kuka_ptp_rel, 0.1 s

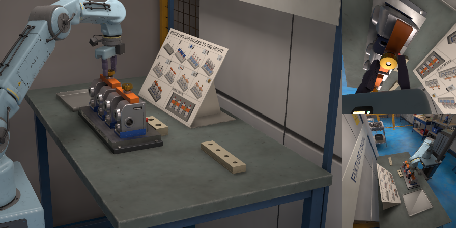R joints -44 51 -8 50 -22 94 61, 562 435 187, 0 1 -100, 78 62 1, 41. Torso joints 522. Base. Camera -62 -1403 707, 40 86 -33, 91 -42 0

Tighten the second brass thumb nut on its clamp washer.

PTP_REL {A1 0.51, A2 -0.46, A3 2.38, A4 0.90, A5 -1.85, A6 -0.80, A7 -10.46}
